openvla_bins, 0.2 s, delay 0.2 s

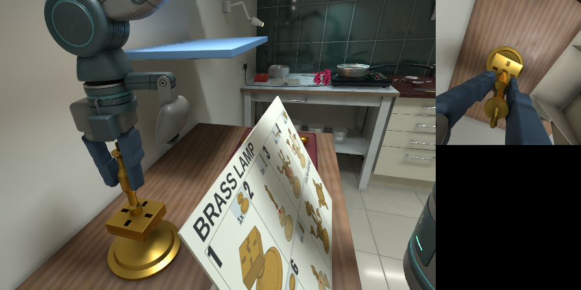R -149 63 415, 6 89 46, 99 2 -17, 26. Base. Camera 412, -5 -89 -45

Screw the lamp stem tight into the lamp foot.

124 129 126 133 203 166 0 128 128 128
